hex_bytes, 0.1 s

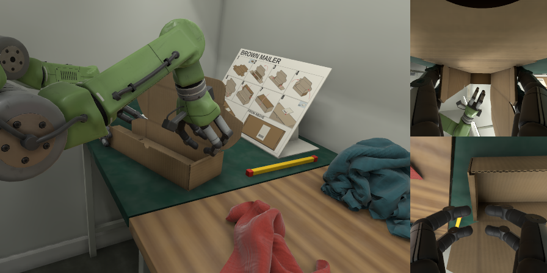R 30 281 628, 28 91 31, -77 1 64, 20, tips 18 -18 130, 18 17 130, -18 18 130, -18 -18 130. L -201 344 816, 64 47 -60, 68 0 73, 119, tips 18 68 149, 18 -67 149, -18 -66 149, -18 69 149. Base. Camera 371, 4 38 93, 100 -9 0

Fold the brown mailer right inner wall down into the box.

84C8D37FA7F88CD80DD6D80080080080080080080080080080080080080080080080080080012C800800800800800800800800800800800800800800800
